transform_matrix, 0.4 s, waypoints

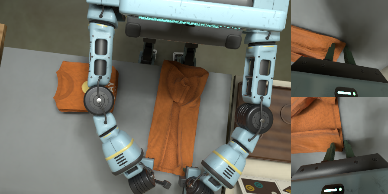R 622 -44 816, -14 12 -98, 99 -1 -14, 29. L 636 105 816, -14 -12 -98, 99 -1 -14, 28. Base. Camera 476 -81 2002, -11 -1 -99, -12 99 0
right matrix: 0.022 0.990 -0.140 0.622 0.993 -0.005 0.117 -0.044 0.115 -0.142 -0.983 0.816; gripper: 0.029
left matrix: -0.006 0.990 -0.138 0.636 0.993 -0.010 -0.121 0.105 -0.121 -0.137 -0.983 0.816; gripper: 0.028
base: 0.000 0.000 0.000

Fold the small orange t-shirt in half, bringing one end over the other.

right matrix: 0.021 0.989 -0.149 0.615 0.993 -0.004 0.117 -0.043 0.115 -0.150 -0.982 0.814; gripper: 0.015
left matrix: -0.007 0.990 -0.143 0.631 0.993 -0.011 -0.122 0.104 -0.122 -0.143 -0.982 0.814; gripper: 0.015
base: -0.001 0.000 0.000
